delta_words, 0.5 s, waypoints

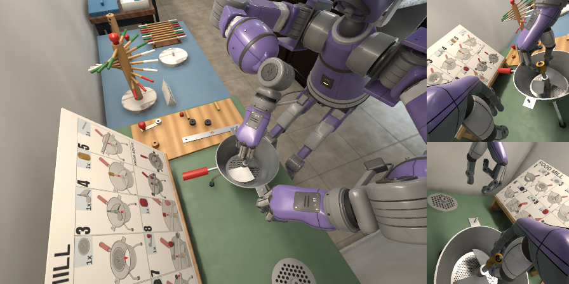R 107 486 294, 1 100 -3, -55 -2 -83, 15, tips 15 32 125, 24 62 126, 6 62 125, -10 43 56. L 147 440 115, 0 100 0, 95 0 -32, 26, tips 15 -27 125, 23 -67 126, 6 -67 125, -10 -40 66. Base. Camera 1448, 0 83 56, 100 0 0

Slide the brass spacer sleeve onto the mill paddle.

R down 32 close 14t501509498i499495498m500495498r500500500 L right 0 open 1t500500500i500500500m500500500r500500499
